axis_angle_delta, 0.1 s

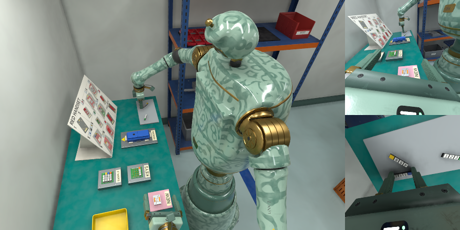R 327 -558 825, 0 -1 -100, 1 100 -1, 46. L 345 179 944, -1 -99 -16, -93 7 -36, 110. Base. Camera 411 575 1748, -19 -71 -67, -97 25 2

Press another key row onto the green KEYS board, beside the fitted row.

right position: 0.0 0.0 -0.1; gripper: 3.6
